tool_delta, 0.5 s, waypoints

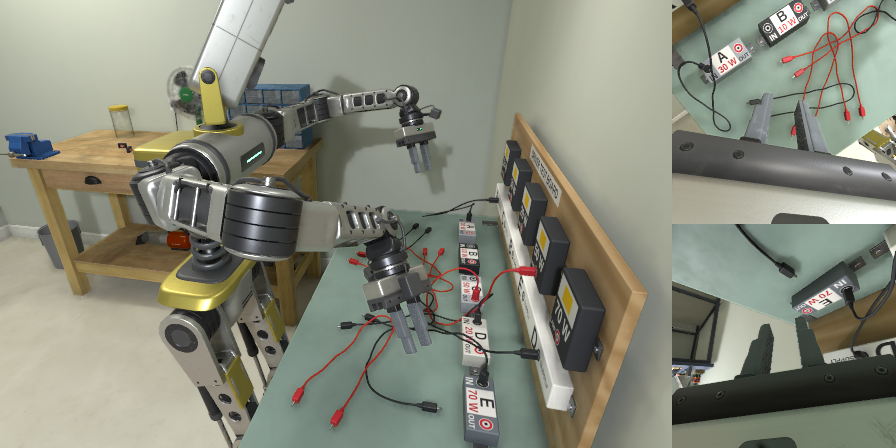R 124 494 542, 30 79 -53, 79 11 60, 27. L 242 392 1151, 22 90 -38, -86 0 -51, 27. Base. Camera 1474, -1 44 90, 100 3 0

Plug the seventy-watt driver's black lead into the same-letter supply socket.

R532488556448487455500 L500500500 B500500500
